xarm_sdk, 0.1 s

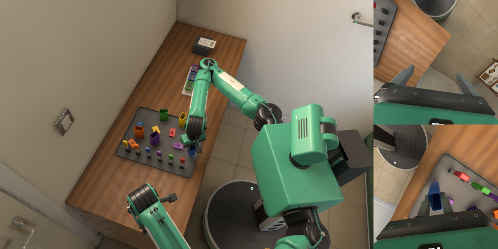R 405 -234 930, 0 0 -100, 95 30 0, 27. L 618 118 1092, 0 0 -100, 0 100 0, 110. Base. Camera 558 349 2052, -11 -54 -84, -99 11 6
right.set_servo_cartesian([404.8, -234.0, 930.3, -180.0, -0.1, 107.6])
right.set_gripper_position(210)
left.set_servo_cartesian([617.6, 117.6, 1092.0, 179.9, -0.1, -180.0])
left.set_gripper_position(850)
base.move(0.0, 0.0, 0.0)

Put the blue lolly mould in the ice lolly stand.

right.set_servo_cartesian([402.6, -256.0, 965.5, -179.9, -0.1, 106.1])
right.set_gripper_position(1)
left.set_servo_cartesian([617.5, 117.9, 1092.0, 179.9, -0.1, -180.0])
